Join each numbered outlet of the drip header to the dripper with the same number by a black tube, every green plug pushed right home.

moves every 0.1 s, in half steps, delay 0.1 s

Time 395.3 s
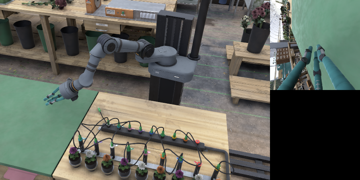C539 R378741517416555501536554576020e469654539

R600494508485536495500
R600494508485536495500
R602494509483534495500
R602492509483534495500
R601492511483536495500
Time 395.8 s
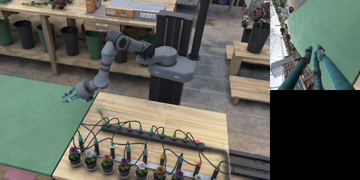C539 R408738520422560518560564549020e486642529

R602494509483536495500
R602494509483534495500
R602494509483534495500
R603494507483536495500
R601496504483536493500
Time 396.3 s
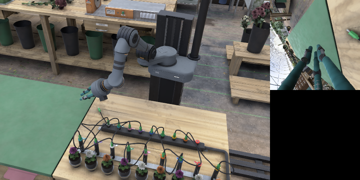C539 R432736522430566528571567521020e497635526

R601496500483534493500
R601496500483534495500
R599498497483536495500
R600500494483536495500
R600502489483534495500
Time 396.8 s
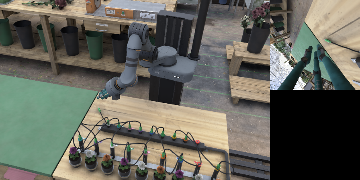C539 R458734522443574536575564487020e510629523

R598502487483534495500
R597502484483534493500
R598504480481534492500
R597506478481534494500
R598506476481534494500
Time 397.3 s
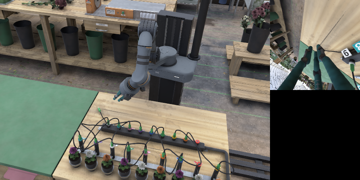C539 R487735518459583539567556451020e524625523

R597506471481534494500
R596508469483534493500
R597510465483534493500
R595510463481534494500
R594512460481534494500
